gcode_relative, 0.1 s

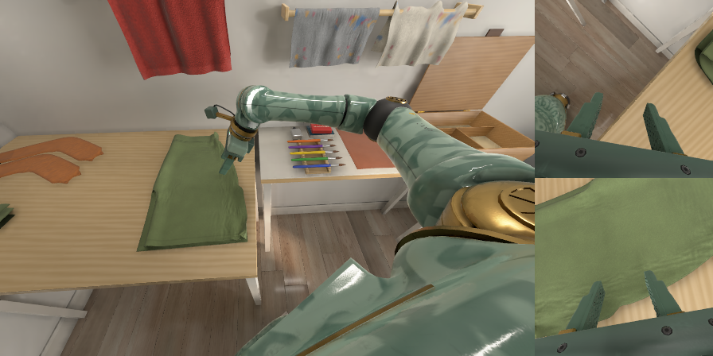R 570 -158 893, 26 43 -87, 86 -50 1, 53. L 527 409 934, 1 30 -95, 100 -2 0, 54. Base. Head -34 49. Camera 174 -44 1269, 54 -37 -75, -57 -82 0

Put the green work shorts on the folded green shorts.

T1 G91 G1 X1.3 Y12.7 Z0.0 A0.0 B0.0 C1.1 S53.4
M100 (base) 1.5 -2.3 -1.1
